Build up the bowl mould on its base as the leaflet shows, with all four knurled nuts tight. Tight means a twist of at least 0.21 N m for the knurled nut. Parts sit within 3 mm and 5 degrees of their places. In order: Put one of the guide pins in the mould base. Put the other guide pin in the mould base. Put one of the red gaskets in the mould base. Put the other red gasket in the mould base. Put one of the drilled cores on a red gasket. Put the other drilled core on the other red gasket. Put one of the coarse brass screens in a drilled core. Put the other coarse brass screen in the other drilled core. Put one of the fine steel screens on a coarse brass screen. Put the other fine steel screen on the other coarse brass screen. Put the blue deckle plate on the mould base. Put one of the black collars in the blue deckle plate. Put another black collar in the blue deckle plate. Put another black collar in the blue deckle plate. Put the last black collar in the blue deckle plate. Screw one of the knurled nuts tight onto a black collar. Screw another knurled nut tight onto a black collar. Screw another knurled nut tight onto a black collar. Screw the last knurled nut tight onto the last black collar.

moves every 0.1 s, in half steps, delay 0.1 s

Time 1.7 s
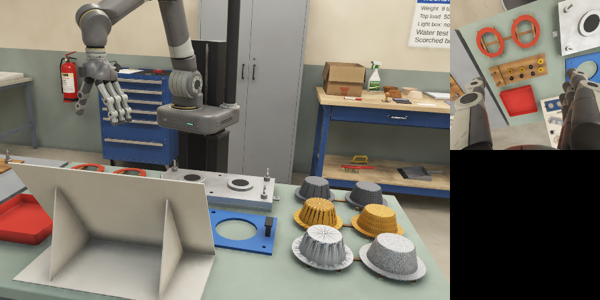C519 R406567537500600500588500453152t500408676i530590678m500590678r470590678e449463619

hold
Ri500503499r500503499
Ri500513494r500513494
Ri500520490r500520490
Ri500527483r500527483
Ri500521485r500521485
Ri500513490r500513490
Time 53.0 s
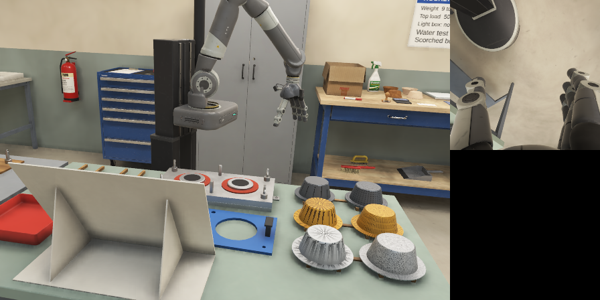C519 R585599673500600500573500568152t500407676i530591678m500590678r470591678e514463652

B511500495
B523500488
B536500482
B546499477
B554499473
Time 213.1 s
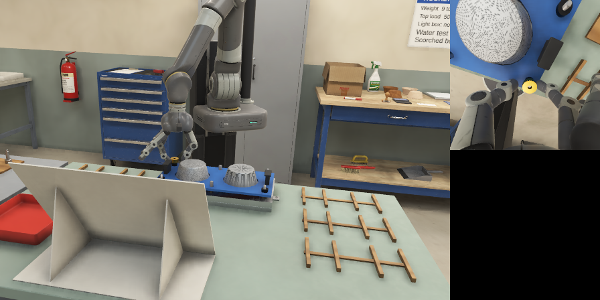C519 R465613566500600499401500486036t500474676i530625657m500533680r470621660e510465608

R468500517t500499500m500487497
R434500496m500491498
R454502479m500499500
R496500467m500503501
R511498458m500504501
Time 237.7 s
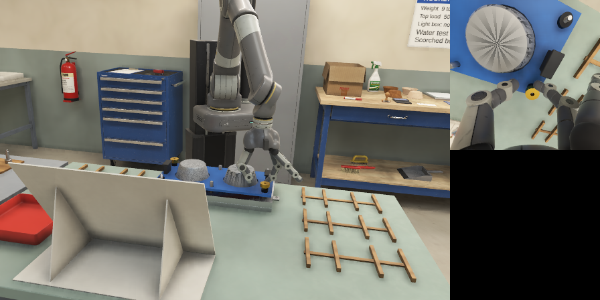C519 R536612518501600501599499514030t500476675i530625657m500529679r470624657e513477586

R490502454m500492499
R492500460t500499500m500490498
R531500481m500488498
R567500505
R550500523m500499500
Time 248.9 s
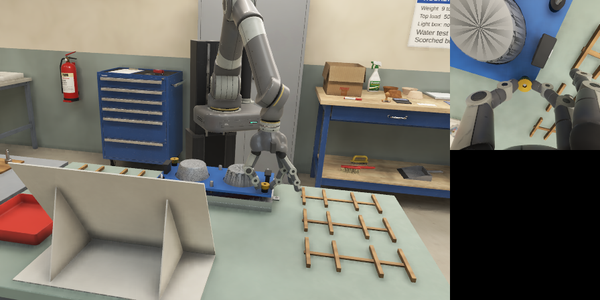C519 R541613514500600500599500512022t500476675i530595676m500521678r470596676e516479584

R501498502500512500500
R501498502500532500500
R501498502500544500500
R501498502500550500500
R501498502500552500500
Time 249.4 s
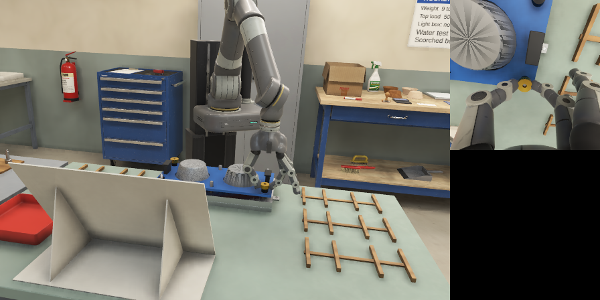C519 R541613514500600500599500487022t500476675i530594676m500521678r470596676e517478585

R501498502501552502500
R501498502501550502500
R501498502500550500500
R501498502500552500500
R501498502500552500500
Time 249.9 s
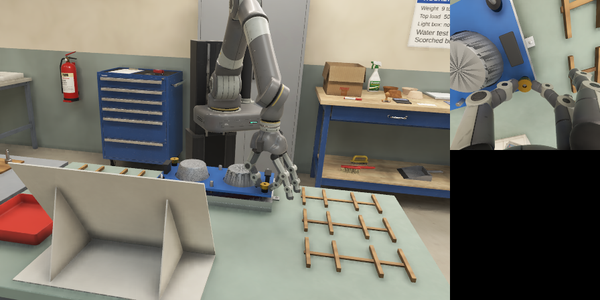C519 R541613514500600500582500443022t500476675i530594676m500521678r470596676e521478586

R500498500500540500500
R500498500500520500500
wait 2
R500496500t500522491m500467484r500499500
Rt500507498m500488496
R500494500t500499500m500501500r500501500
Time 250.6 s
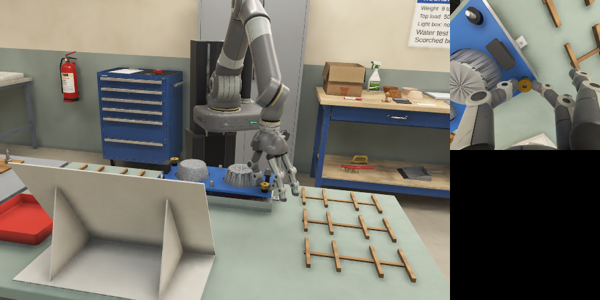C519 R541613514500600500568500426022t500475675i530594676m500521678r470595676e523478586

R500492500t500498500m500502500r500501500
R500484500t500497500m500502500
R500472500t500497500m500503500
R498462501498502501500t500494500i500514493m500507500r500514492
R494456501500504500500t500496500i500517491m500506500r500517490
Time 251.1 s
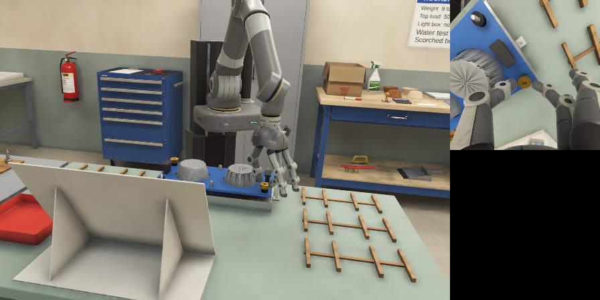C519 R541609514500600500567500426030t500472676i530594676m500525678r470596676e523477588

R476458503500510500500i500517490r500516490
R453466504500518500500i500516489r500514490
R430480506500526500500i500513490r500511492
R413494507502534499500i500509493r500509493
R405500507502538499500r500505496
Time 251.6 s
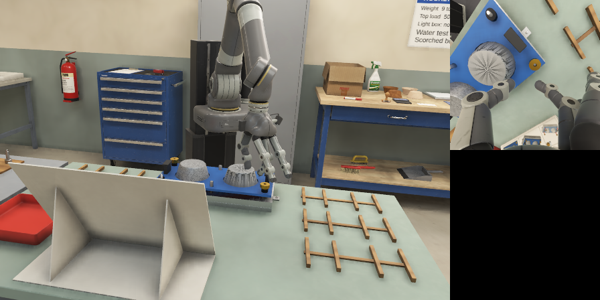C519 R531600515500600499556499417040t500468676i530620661m500530678r470619661e519472595

R402500509500538500500i500502498
R405498510500536500500
R405500510500536500500i500501499r500501499
R402502509501538502500i500504496
R402500509499538503500i500504496
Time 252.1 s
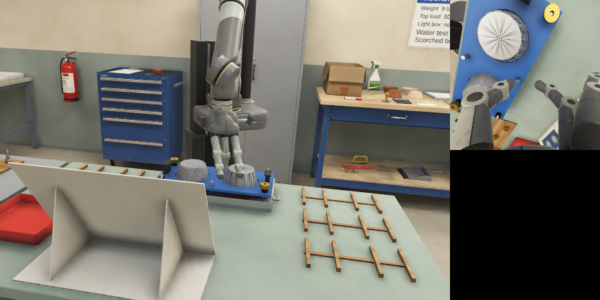C519 R502600518501600499520499402040t500468676i530622660m500531678r470624657e512471596

R404500508498538501500
R404500508500538500500i500504496
R404500508500538500500e484506489
R404500508498536501500
R405498510498536501500
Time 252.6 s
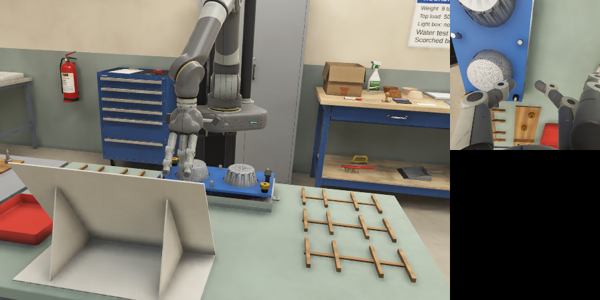C519 R475600520500600498483498401040t500468676i530622659m500531678r470625657e506471595

R403500511498538501500
R404500508500538500500
R405500507501536502500
R404500508499536503500
R405502510498538501500
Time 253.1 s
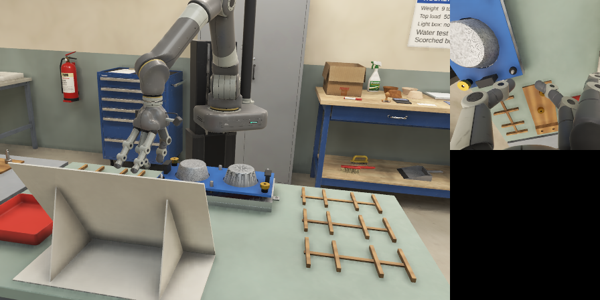C519 R448600523499600498450498414040t500468676i530622659m500531678r470625657e498475590

R403514511498538501500
R404530508498536501500
R404542508498536501500
R404546508498538501500
R404548508499538503500
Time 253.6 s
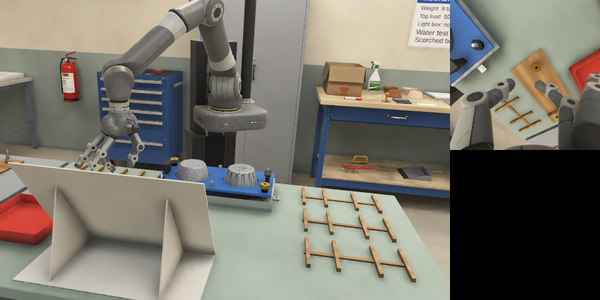C519 R422607525499600498422498437040t500468676i530622659m500531678r470625657e488483581

R408548508499536503500
R420548508498532501500
R433544506498526501500
R454534505498518504500
R475522501498510504500
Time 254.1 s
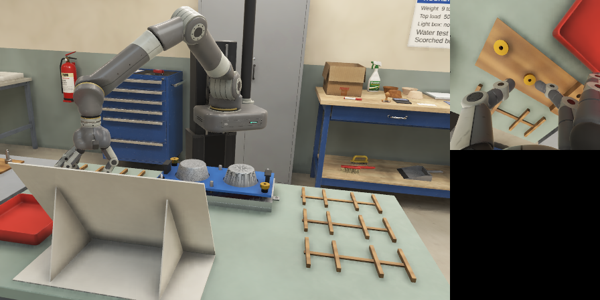C519 R399620527498600499407498463040t500468676i530622659m500531678r470625657e474498572

R490508499
R497502499
R500500500
R501500502500500500500
hold
R500500500
R502510499
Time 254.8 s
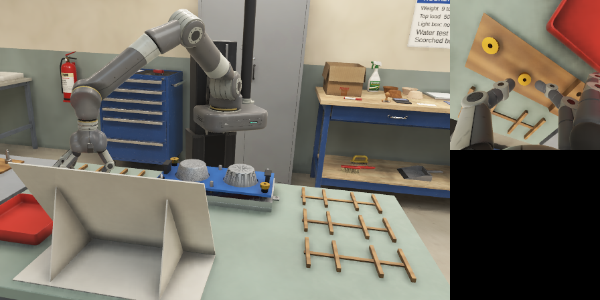C519 R397622528497600499406496466040t500468676i530622659m500531678r470625657e472500571

R502518499
R500522500
R499518498
R500514500
R502508499
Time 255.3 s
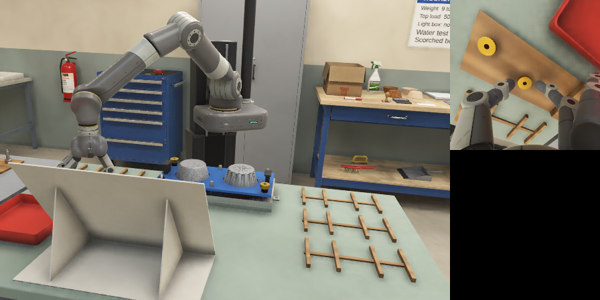C519 R397626527497600499406497466040t500468676i530622659m500531678r470625657e471502570

hold
R500500500
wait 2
R501502502t500504500i500503498m500495500
Rt500505500
R500502500t500505500m500495500
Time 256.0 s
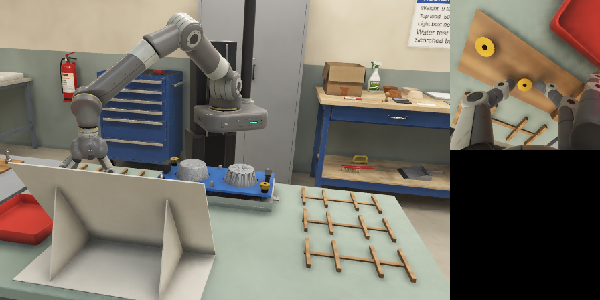C519 R397627527497600499406496466038t500468676i530623659m500530678r470625657e471503570

Rt500505500m500494500
Rt500505500m500495500
Rt500505500m500498500
Rt500502499m500496498r500499501
Rt500504498i500496504m500491497r500496504
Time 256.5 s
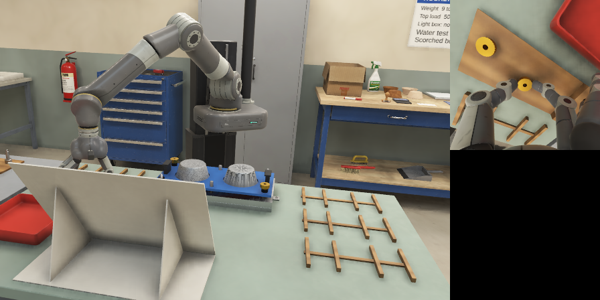C519 R397627527497600499406497466027t500474676i530624657m500524679r470625657e471503570

Rt500507497i500493506m500487495r500493506
Ri500493506m500488496r500493506
Rt500508498i500492506r500492506
Ri500492506r500492506
R500498500t500507498i500492506r500492506
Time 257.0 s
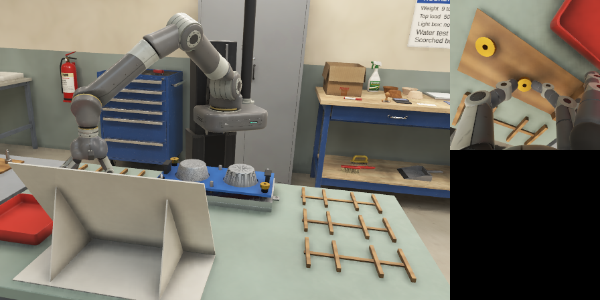C519 R397627527497600499406497466025t500474675i530615665m500522678r470615665e470503569

R500488500i500492505r500492505
R502474499i500492505r500492505
R510460501i500493504r500494504
R523452502500502500500i500493504r500493504
R548450505500506500500r500496502
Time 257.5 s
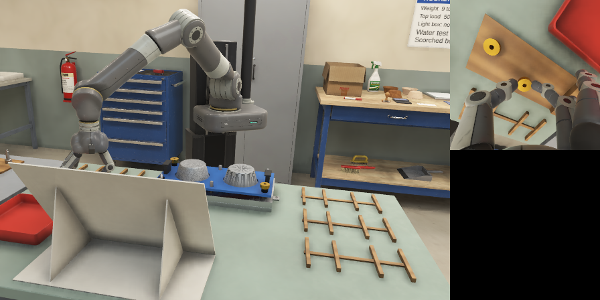C519 R399621527497600498406496466025t500474675i530604672m500522678r470604672e472500571

R574450508500508500500
R594452507502510499500i500497501r500498501
R601456507502512499500
R606468507502512499500i500497501r500497501
R610478509502512499500i500497501
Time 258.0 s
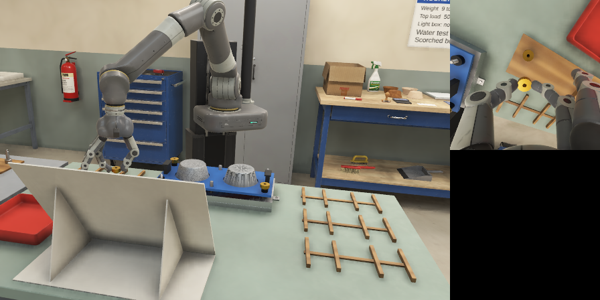C519 R421608529496600498403496475025t500474675i530598675m500522678r470599675e489486578

R610490509502512499500
R607498509502512499500i500498501r500497501
R593500510502510499500
R578500508502508499500
R554500504502506499500
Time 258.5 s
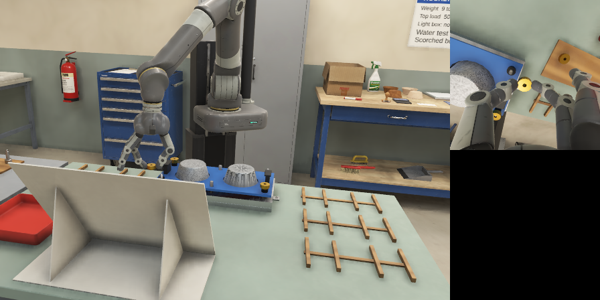C519 R449606532496600499401496486025t500474675i530595676m500522678r470595676e506476587

R532500502
R514500500
hold
hold
hold
hold
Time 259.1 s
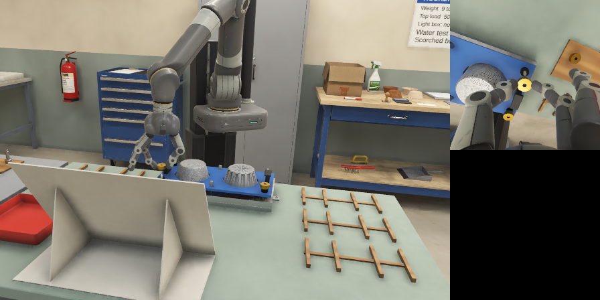C519 R456606532496600499401496488025t500474675i530594676m500522678r470595676e510475589

R500504488500502500500
R502508480
R501510483
R500508493
R499506498
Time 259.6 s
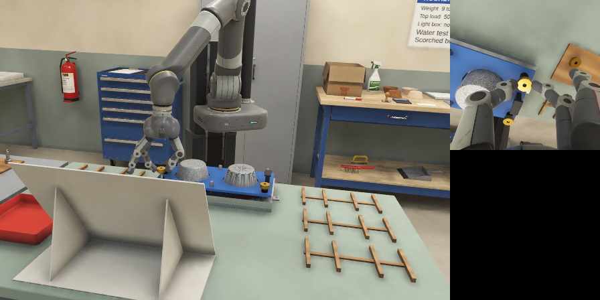C519 R456608529496600500401496488025t500474675i530594676m500522678r470595676e510477586

R500508500
R500510500500500496500
R500508500500500493500
R498508501
R500508500501506497500
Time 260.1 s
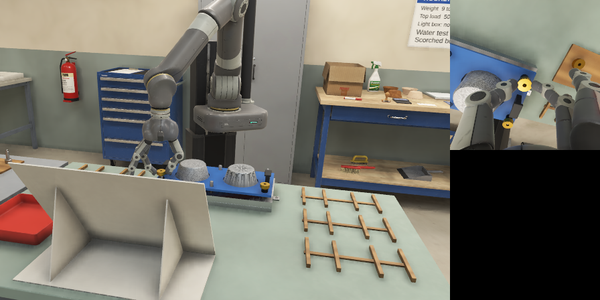C519 R456610529499600500401499488025t500474675i530594676m500522678r470595676e508478584

R500504500500534500500
R500502500500564500500e530512484
R502502499500576500500
R502500499500574500500
R500500500500546500500
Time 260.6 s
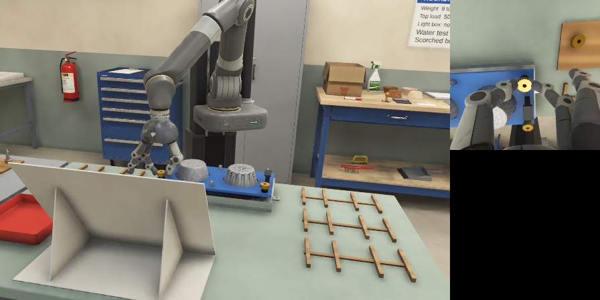C519 R456611529500600500406500535025t500474675i530594676m500522678r470595676e513481581

hold
hold
R486502500t500506498m500492498
R468502498t500502499m500497499
R459502490t500501500m500502500
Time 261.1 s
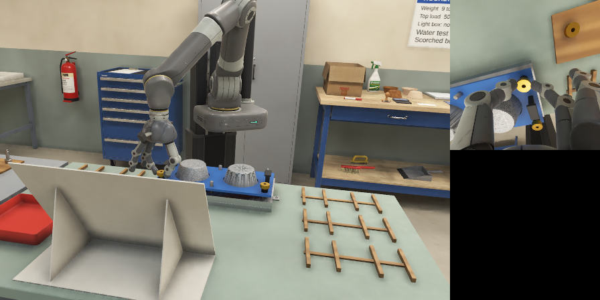C519 R454611529500600500412500547025t500472676i530594676m500520677r470595676e515482580

R464502480t500503500
R508502471
R553500467
R551500492i500514493m500502501r500513493
R524500523i500517491r500520489
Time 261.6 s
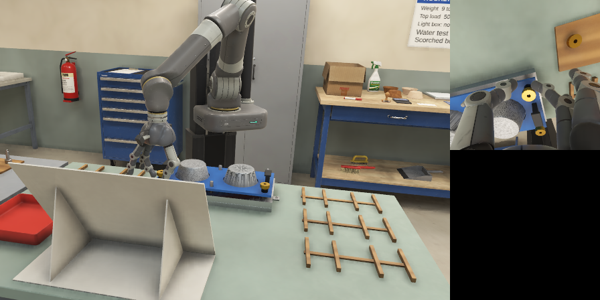C519 R457612522500600500412500547027t500473676i530595676m500523677r470595676e515485576

R511500540i500517490r500519488
R521502546i500512492r500512492
R535502537m500493498r500505496
R528502530m500490498
R485500533m500488497
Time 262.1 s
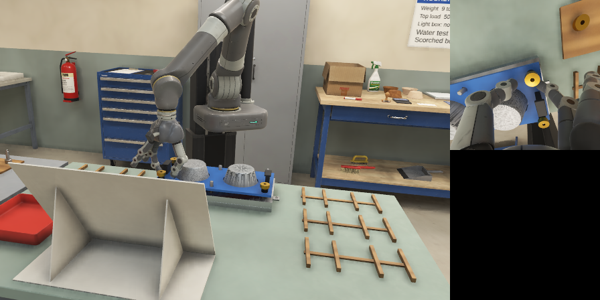C519 R461612531500600500412500547035t500473676i530617664m500531679r470617663e518480582

R444500535
R447500510i500504497m500499500r500504497
R476500477i500505495m500503501r500506496
R485498460
R475500457i500503497
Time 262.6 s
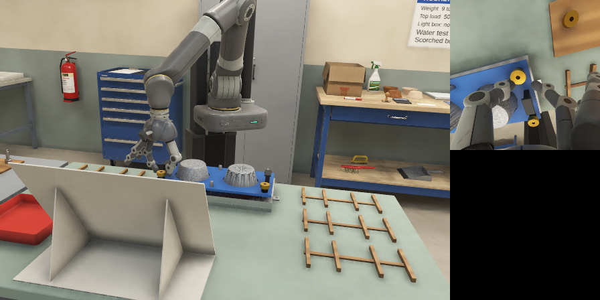C519 R455612534501600500411500546032t500468677i530620661m500523678r470622659e514480582

R463502467t500508498
R469500472t500510497
R511500469t500512497
R554500466t500510497
R553500490t500502500i500501500
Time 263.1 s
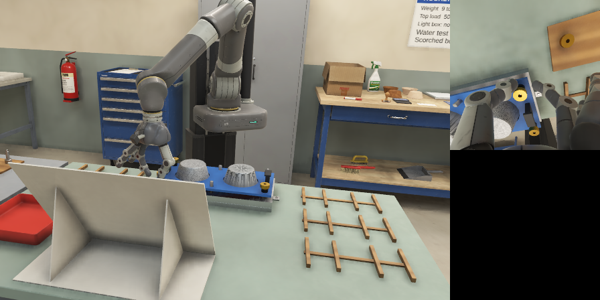C519 R453612524500600500412500547027t500475675i530623658m500524678r470623658e513485576

R525500522t500498501i500501499r500501499
R511500540t500497501
R522500543t500497501
R533500534m500492498
R529500527m500490497
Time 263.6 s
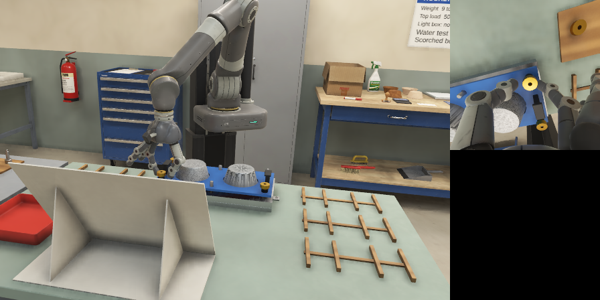C519 R459612529500600500412500547035t500474676i530624657m500532680r470624658e517481581

R485500533m500488497
R444500535m500491498
R450502510i500501500m500500501
R476500477m500503501
R485498460
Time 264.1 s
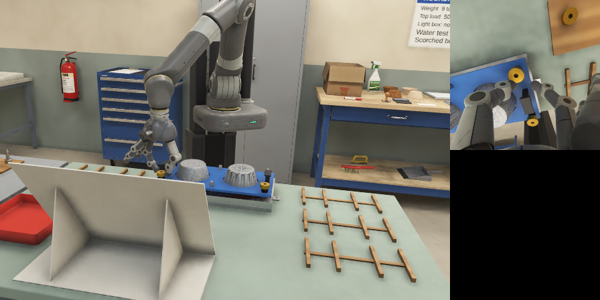C519 R454612536501600500412501547029t500470677i530625657m500522678r470624657e514479583

R475500457t500505498m500502500
R464502466t500508498
R469500472t500511497
R511500469t500512497
R554500466t500510497
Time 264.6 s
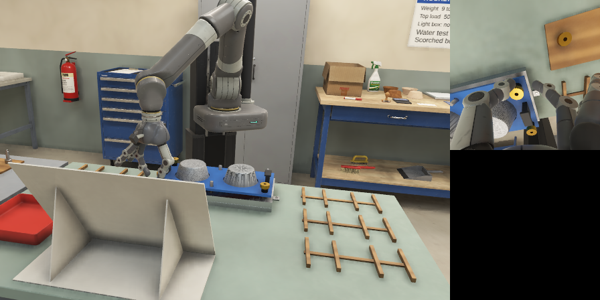C519 R449612526500600500412500547030t500471676i530625657m500525678r470624657e512485576

R553500490t500502500
R525500522t500498501
R513500539t500497501
R521500541t500497501m500495499
R533500534m500492499
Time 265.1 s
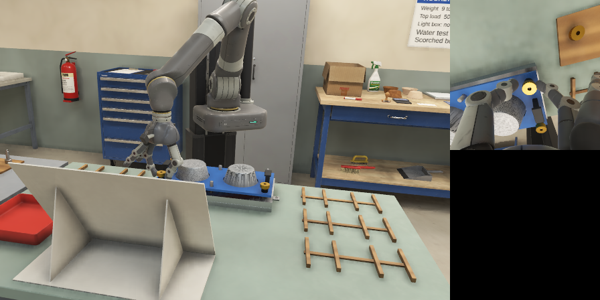C519 R458612528500600500412500547034t500474675i530625657m500532679r470624657e517483579

R528500530m500489498
R485500533m500488497
R444500535m500492498
R450502510m500501500
R476500477m500503501r500501499
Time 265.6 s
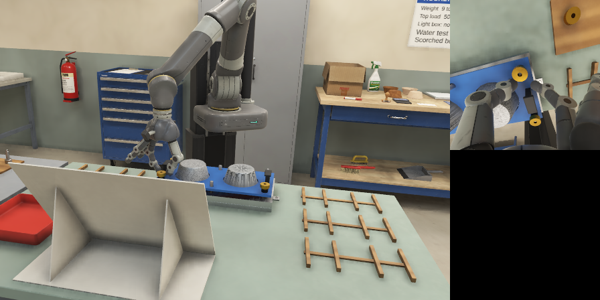C519 R455612536500600500412500547026t500472676i530625657m500521677r470624657e515479583

R486498459
R477500455t500505499
R463502467t500508498m500501500
R469500472t500510497
R510500468t500512497
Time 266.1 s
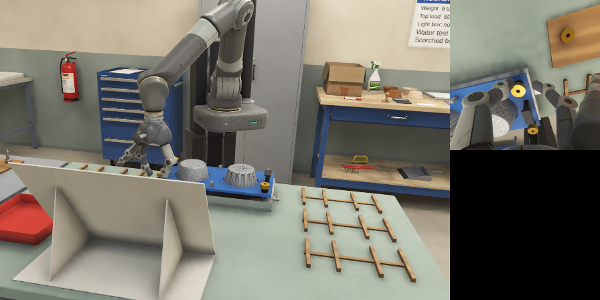C519 R450612527500600500412500547035t500466677i530625657m500524678r470625657e512484578

R554500466t500510497
R553500490t500502500
R525498522t500498501
R513500539t500497501
R522500543t500497501m500495499
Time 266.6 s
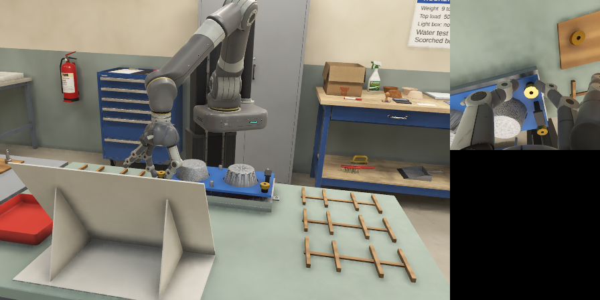C519 R457612525499600500412500547032t500475675i530625657m500530679r470625657e516484578

R533500534m500492499
R527502528m500489498
R485502533m500488497
R444500535m500492498
R450500510m500501500
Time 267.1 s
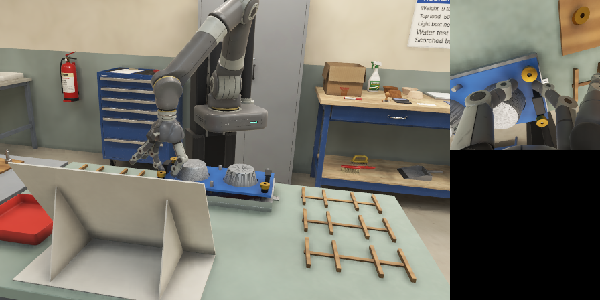C519 R458612535500600500412500547026t500473676i530625657m500522677r470625657e517479583

R481500477
R501498460m500503501
R505500459t500504499
R505500478t500505498
Rt500505499
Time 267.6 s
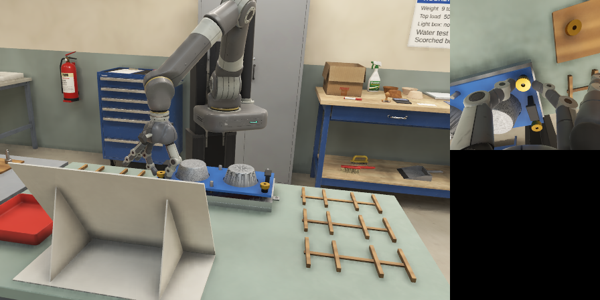C519 R455613530500600500412500547031t500471676i530625657m500524678r470625657e515482580

R502498499t500504499
hold
hold
hold
R483500499
R467500497
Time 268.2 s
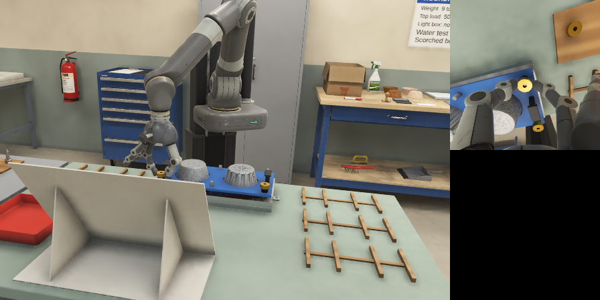C519 R456612529500600500412500547028t500473676i530625657m500525678r470625657e515482580

R460500489
R468502482
R511502472t500509498
R554500466t500508498
R553500490t500502500
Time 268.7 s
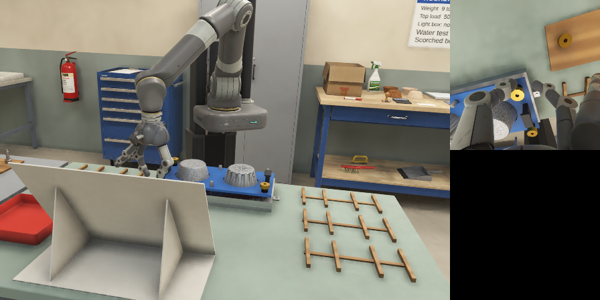C519 R451612525500600500412500547028t500473676i530625657m500524678r470625657e513485576

R524500523t500498501
R511500540t500497501
R522502543
R534500535m500493498
R528500530m500489497
